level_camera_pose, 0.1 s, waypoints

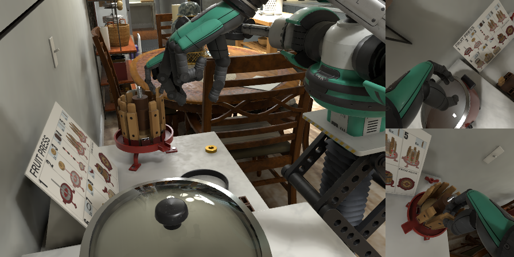R -128 336 1048, -2 100 1, -96 -2 29, 5, tips 15 36 124, 24 55 125, 6 56 125, -10 42 56, -22 42 51. L 1 163 482, 0 100 1, 100 0 -4, 33, tips 15 -23 124, 23 -71 126, 6 -71 125, -10 -40 66, -22 -39 59. Base. Camera 591, -1 42 91, 100 3 0
R468584512498600501404498529005t500500500i500500500m500500500r500500500l500500500 L500541371500600501600500496033t500500500i500500500m500500500r500500500l500500500 B500500500

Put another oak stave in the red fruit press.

R467586512498600501404498528000t502517494i498491496m499492496r501499500 L500541370500600501600500496034
